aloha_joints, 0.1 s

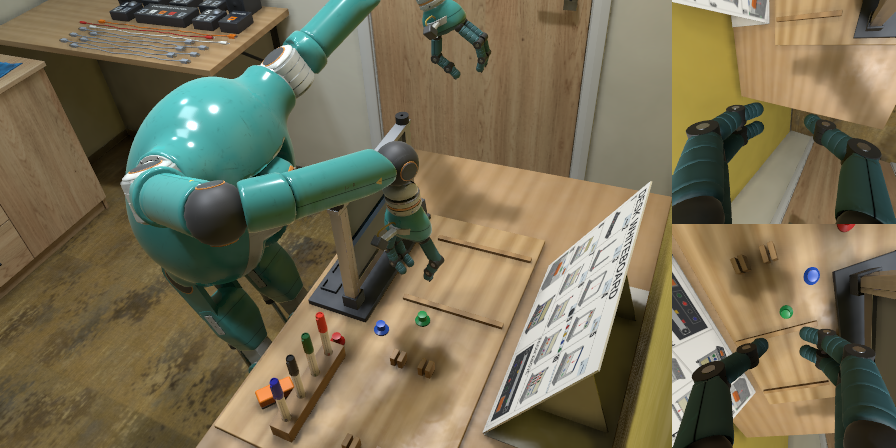R joints 127 54 -97 93 108 -77 -104, 532 -105 153, 9 0 -100, -97 25 -8, 34, tips 0 -26 145, 12 25 147, -12 25 147. L joints 131 95 -75 112 -79 92 -132, 480 306 339, 45 1 -89, -89 0 -45, 45, tips 0 31 145, 12 -30 147, -12 -30 146. Torso joints 432. Base. Camera 896 -830 980, -45 62 -65, 87 48 -14
[2.286, 1.652, -1.303, 1.957, -1.376, 1.606, -2.305, 0.35, 0.000, 0.031, 0.145, 0.012, -0.030, 0.147, -0.012, -0.030, 0.146, 2.224, 0.951, -1.691, 1.629, 1.891, -1.341, -1.815, 0.27, 0.000, -0.026, 0.145, 0.012, 0.025, 0.147, -0.012, 0.025, 0.147, 0.432, 0.000, 0.000, 0.000]

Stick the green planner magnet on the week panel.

[2.288, 1.652, -1.302, 1.957, -1.375, 1.609, -2.305, 0.36, 0.000, 0.031, 0.146, 0.012, -0.031, 0.146, -0.012, -0.031, 0.146, 2.136, 0.906, -1.703, 1.560, 1.893, -1.333, -1.934, 0.27, 0.000, -0.026, 0.145, 0.012, 0.025, 0.147, -0.012, 0.025, 0.147, 0.432, 0.000, 0.000, 0.000]
